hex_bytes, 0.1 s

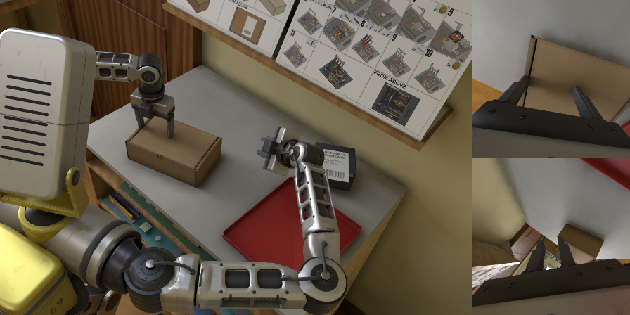R 130 780 790, -36 59 72, -27 68 -68, 26. L -175 841 903, 1 100 1, 93 -1 -38, 87. Base. Camera 929, 5 72 69, 100 -7 0

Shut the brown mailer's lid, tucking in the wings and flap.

92D84173684D7DD78DC37800800800800800800356800800800
